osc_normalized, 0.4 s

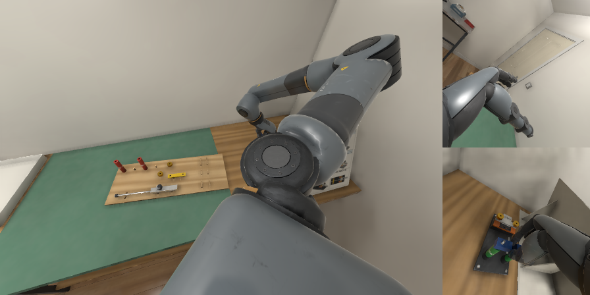R 208 -624 963, -1 -2 -100, -85 -52 2, 3, tips 17 32 124, 24 58 125, 6 45 63, -14 43 56. L 486 277 1347, 74 -67 -2, -66 -74 11, 96, tips 17 13 122, 29 -106 123, 6 -107 125, -18 -107 121. Base. Head -57 48. Camera 94 -66 1477, 37 -56 -74, -83 -55 0

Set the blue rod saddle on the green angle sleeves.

[0.002, 0.001, -0.034, 0.000, 0.000, 0.000, 1.00, 0.000, 0.000, 0.000, 0.000, 0.000, 0.000, 0.000, 0.000, 0.000, 0.000, 0.000, 0.000, 0.000, 0.000, 0.000, 0.000, 0.000, 0.000, -1.00, 0.000, 0.000, 0.000, 0.000, 0.000, 0.000, 0.000, 0.000, 0.000, 0.000, 0.000, 0.000, 0.000, 0.000, 0.000, 0.000, 0.000]
